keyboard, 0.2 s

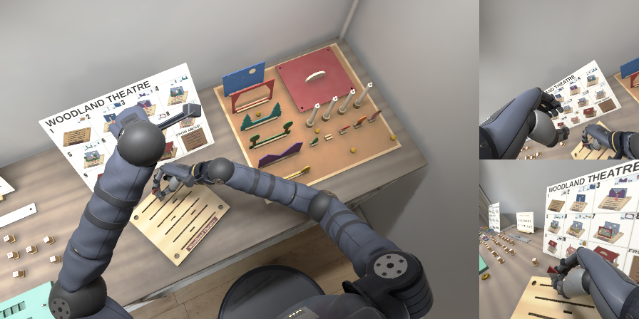R -241 994 251, -57 65 -51, -68 -3 73, 0, tips 15 39 124, 24 52 125, 6 53 125, -10 43 56, -22 42 51. L -201 698 300, 0 100 0, 56 0 -83, 30, tips 15 -24 124, 21 -69 126, 4 -69 125, -12 -70 122, -27 -72 109. Base. Camera 1083, 0 94 33, 100 0 0

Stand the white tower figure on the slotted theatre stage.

R> a1 f2 L> x1
